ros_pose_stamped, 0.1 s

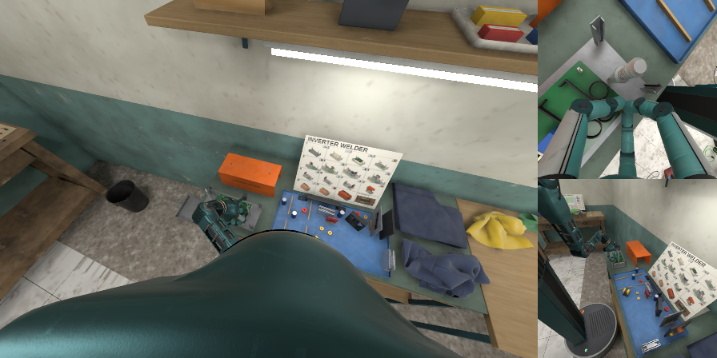R 354 188 46, 0 -43 -90, -99 -11 5, 3, tips 0 -12 148, 1 1 146, -14 8 151. Base. Camera 95 12 853, 53 10 -84, 19 -98 0
pose: {position: {x: 0.3545, y: 0.1879, z: 0.0461}, orientation: {x: 0.729, y: -0.647, z: 0.149, w: 0.164}}
gripper: {position: 0.0028}
thumb: {thumb_x: 0.0000, thumb_y: -0.0120, thumb_z: 0.1485}
index: {index_x: 0.0012, index_y: 0.0007, index_z: 0.1458}
middle: {middle_x: -0.0136, middle_y: 0.0079, middle_z: 0.1509}
base: {forward: 0.0000, left: 0.0000, turn_left: 0.000}

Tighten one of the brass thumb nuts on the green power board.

pose: {position: {x: 0.3535, y: 0.1901, z: 0.0416}, orientation: {x: 0.594, y: -0.773, z: 0.113, w: 0.193}}
gripper: {position: 0.0000}
thumb: {thumb_x: 0.0000, thumb_y: -0.0050, thumb_z: 0.1455}
index: {index_x: -0.0038, index_y: -0.0018, index_z: 0.1423}
middle: {middle_x: 0.0029, middle_y: -0.0016, middle_z: 0.1414}
base: {forward: 0.0001, left: 0.0000, turn_left: 0.000}
